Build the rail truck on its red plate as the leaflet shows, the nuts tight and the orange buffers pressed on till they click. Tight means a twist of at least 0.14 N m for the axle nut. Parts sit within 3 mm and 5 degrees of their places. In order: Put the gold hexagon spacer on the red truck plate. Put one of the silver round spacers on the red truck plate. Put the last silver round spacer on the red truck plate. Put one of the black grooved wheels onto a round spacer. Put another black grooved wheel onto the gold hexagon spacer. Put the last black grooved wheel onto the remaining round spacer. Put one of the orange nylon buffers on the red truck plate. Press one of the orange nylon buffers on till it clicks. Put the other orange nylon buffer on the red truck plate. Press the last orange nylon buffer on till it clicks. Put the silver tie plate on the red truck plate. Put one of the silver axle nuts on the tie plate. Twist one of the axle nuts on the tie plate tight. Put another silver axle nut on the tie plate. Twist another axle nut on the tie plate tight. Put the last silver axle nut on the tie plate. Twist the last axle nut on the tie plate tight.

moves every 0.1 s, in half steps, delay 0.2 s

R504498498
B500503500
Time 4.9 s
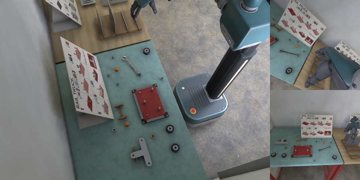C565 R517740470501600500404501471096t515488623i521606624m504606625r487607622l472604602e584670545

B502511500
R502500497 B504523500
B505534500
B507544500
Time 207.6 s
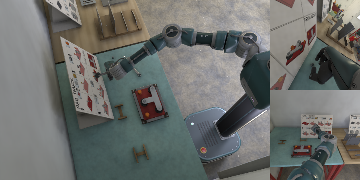C565 R465810419489599496468500595013t517528606i517567608m507544574r490541566l479539560e551737433

hold
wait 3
R504496498
hold
hold
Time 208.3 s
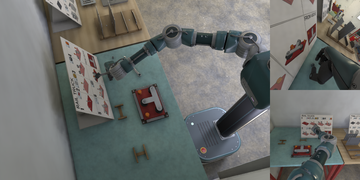C565 R465810419489599496467500595013t517528606i517567608m507544574r490541566l479539560e551737433

hold
R502500498
R500504498500502500500
R500508498
R502508498
R502508498
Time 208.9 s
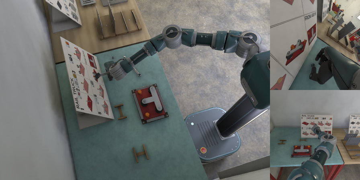C565 R464811419489599496468500595013t517528606i517567608m507544574r490541566l479539560e551738431

R502508500
R504506500
R504504500
hold
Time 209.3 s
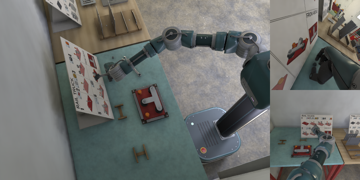C565 R464813419489599496468500595013t517528606i517567608m507544574r490541566l479539560e551739431

R504502498
R504502498
hold
R504500498
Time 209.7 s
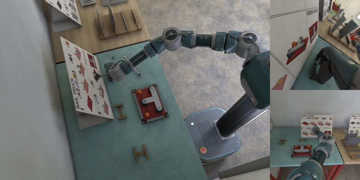C565 R464814419489599496468500595013t517528606i517567608m507544574r490541566l479539560e551740430

R504502498
R504504500i500499500
R504498498
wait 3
R502498500
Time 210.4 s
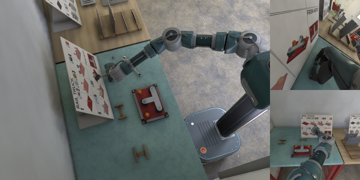C565 R464814419489599496468500595012t517528606i517566608m507544574r490541566l479539560e551740430

hold
Rt500503500i500497500
Rt500505500i500495500
R504500498
Ri500495500
Ri500495500
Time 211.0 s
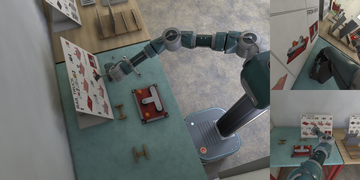C565 R464814419489599496468500595007t517532606i518562608m507544574r490541566l479539560e551740430

Rt500502500
Rt500503500i500495500
Rt500500499i500499499
Rt501502498i501497498m500500497r500500497l501500498
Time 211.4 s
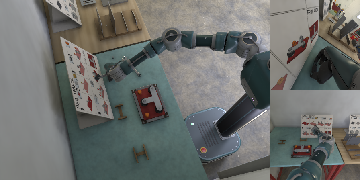C565 R464814419489599496468500595003t517533606i518558608m507544574r490541566l479539560e551740430

hold
Rt501504499i501496499m500500497r500500497l501500497
Rt500502499m500500497r500500497l501500497
R502500500i500496499m500500497
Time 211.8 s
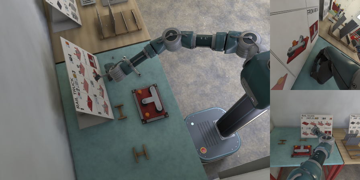C565 R464814419489599496468500595002t518534606i519558607m507544571r490541563l479539557e551740430

Rm500500497r500500497l500500498
hold
Rm500500497r500501497l500501498
hold
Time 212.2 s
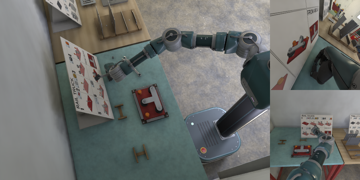C565 R464814419489599496468500595002t518534606i518558608m507544567r490540560l479539554e551740430

R504496500
R504492500m500501499r500501499l500501499
R506484498
R512472495
R522464491500496502500
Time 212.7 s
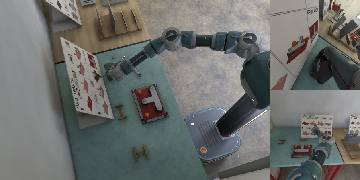C565 R464814419489599496468500595003t518534606i518558608m507544565r490542558l479541553e551739431

R541464484500484500500
R559466475500472500500
R571472471500466500500
R577476468500466500500
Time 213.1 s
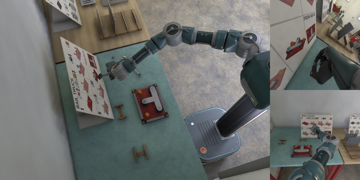C565 R470807417489599495461500592003t518534606i518558608m507545564r490542558l478541552e554735442

R578478466500466498500e529480557
R576478466500464498500e528480551
R576480466500464498500e526484543
R577480468500466500500
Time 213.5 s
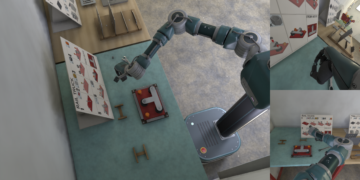C565 R484802411490599493442500581003t518534606i518558608m507545564r490542558l478541552e559732452

R577480468500466500500
R576478466500464500500
R576480466500464498500
R576480466500466498500
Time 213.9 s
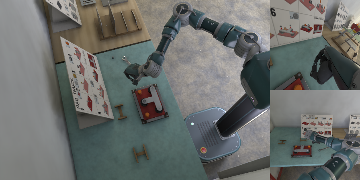C565 R502797403492599491421499561003t518534606i518558608m507545564r490542558l478541552e567729464

R576482466500466500500
R574486466500464500500e521488521
R567498471500466498500e521492523
R555508475500470498500e517500515
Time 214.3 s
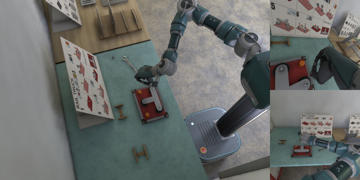C565 R518793396495599489408499538003t518534606i518558608m507545564r490542558l478541552e571727469

R535518486500482500500
R516520493500492500500
R506512498t499501499i501495497
hold
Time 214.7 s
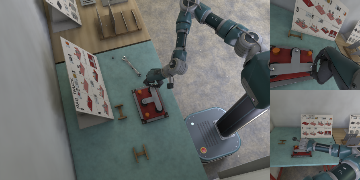C565 R528795392497599489402499521003t518534606i518558608m507545564r490542558l478541552e573728471

hold
hold
R500500498
R498502496
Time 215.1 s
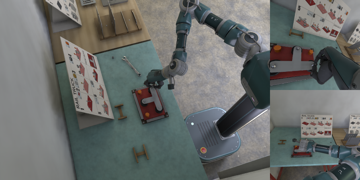C565 R528796392497599489402500521003t518534606i518558608m507545564r490542558l478541552e573728471

R498502496
R500502498
R502502498
R502504498
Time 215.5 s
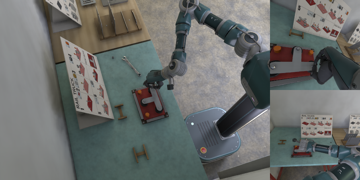C565 R527797392497599489402500521003t518534606i518558608m507545564r490542558l478541552e573728470

hold
R502502500
R504502500
R504504500
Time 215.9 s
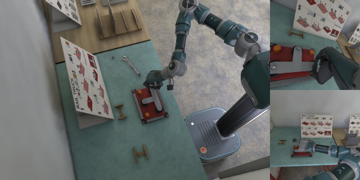C565 R527798392497599488402500521003t518534606i518558608m507545564r490542558l478541552e573729470

hold
R502502498
R502502498
R502504500
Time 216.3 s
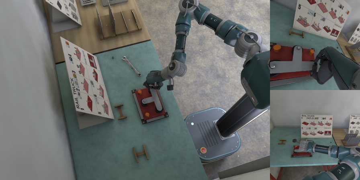C565 R527799392497599488402500521003t518534606i518558608m507545564r490542558l478541552e573729470

R502504500
hold
R502498500
hold
hold
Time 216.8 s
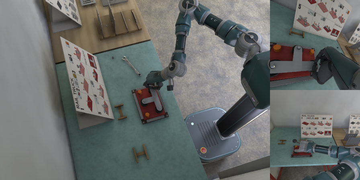C565 R527799392497599489402500521003t518533606i518558607m507545564r490542558l478541552e573729470

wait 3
Rt500501500i501498499
Rt499500500i500499500
Rt500499500i500501500
Rt500498500i499502500
Rt500497501i500503500
Rt500497501i500503500
Rt500498500i500502500
Rt500500499i499502500m500499504r500500502l500499502
